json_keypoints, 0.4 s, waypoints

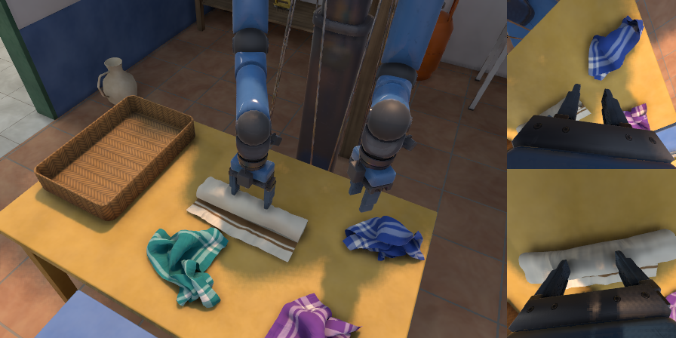R 456 2 60, 1 0 -100, 0 100 0, 84. L 409 254 152, 0 0 -100, 71 71 0, 41. Base. Camera 1006 291 810, -61 -32 -72, -48 88 2
{"right": {"points": [454.9, 1.6, 179.9, 456.2, -50.4, 59.9, 455.7, 53.8, 60.0]}, "left": {"points": [408.6, 254.9, 271.7, 430.2, 276.1, 151.7, 387.2, 232.9, 151.8]}, "base": [0.0, 0.0, 0.000]}

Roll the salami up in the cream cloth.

{"right": {"points": [460.8, 2.3, 177.5, 462.1, -49.6, 57.5, 461.6, 54.5, 57.6]}, "left": {"points": [409.0, 255.1, 271.8, 430.6, 276.3, 151.8, 387.6, 233.2, 151.9]}}
